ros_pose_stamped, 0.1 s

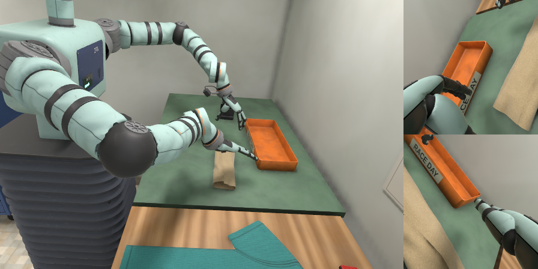R 525 -104 890, 10 5 -99, 97 24 11, 25, tips 47 87 62, 22 120 82, 4 129 86. L 545 139 920, -12 11 -99, -92 37 15, 81, tips 12 11 103, 18 -89 104, 4 -90 105. Base. Camera 416 -750 1357, 2 87 -49, 100 1 6
right_pose: {position: {x: 0.5255, y: -0.1038, z: 0.8898}, orientation: {x: 0.616, y: 0.786, z: 0.050, w: 0.023}}
right_gripper: {position: 0.0247}
right_thumb: {thumb_x: 0.0471, thumb_y: 0.0872, thumb_z: 0.0621}
right_index: {index_x: 0.0225, index_y: 0.1200, index_z: 0.0818}
right_middle: {middle_x: 0.0038, middle_y: 0.1289, middle_z: 0.0858}
left_pose: {position: {x: 0.5451, y: 0.1391, z: 0.9205}, orientation: {x: 0.556, y: -0.827, z: -0.077, w: 0.019}}
left_gripper: {position: 0.0806}
left_thumb: {thumb_x: 0.0124, thumb_y: 0.0107, thumb_z: 0.1030}
left_index: {index_x: 0.0181, index_y: -0.0889, index_z: 0.1042}
left_middle: {middle_x: 0.0038, middle_y: -0.0900, middle_z: 0.1048}
base: {forward: 0.0000, left: 0.0000, turn_left: 0.000}

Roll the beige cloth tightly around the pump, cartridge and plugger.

right_pose: {position: {x: 0.5212, y: -0.0832, z: 0.8887}, orientation: {x: 0.691, y: 0.723, z: 0.014, w: 0.011}}
right_thumb: {thumb_x: 0.0470, thumb_y: 0.0872, thumb_z: 0.0621}
right_index: {index_x: 0.0225, index_y: 0.1200, index_z: 0.0819}
right_middle: {middle_x: 0.0033, middle_y: 0.1284, middle_z: 0.0865}
left_pose: {position: {x: 0.5371, y: 0.1016, z: 0.9009}, orientation: {x: 0.647, y: -0.762, z: -0.029, w: 0.005}}
left_thumb: {thumb_x: 0.0125, thumb_y: 0.0108, thumb_z: 0.1030}
left_index: {index_x: 0.0180, index_y: -0.0894, index_z: 0.1036}
left_middle: {middle_x: 0.0038, middle_y: -0.0901, middle_z: 0.1048}
